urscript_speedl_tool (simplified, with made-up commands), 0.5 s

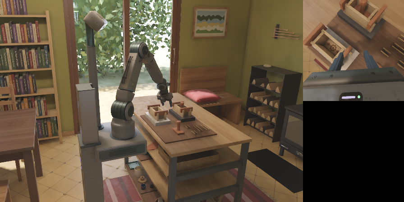R 130 685 1923, 23 86 46, 91 -2 -42, 56. Base. Camera 863, 0 32 95, 100 -1 0

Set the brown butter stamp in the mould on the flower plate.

speedl(in_tool([-0.051, 0.093, -0.047, 0.28, 0.15, -0.44]), a=5)
rq_move(124)
set_base([0.000, 0.000, 0.000])
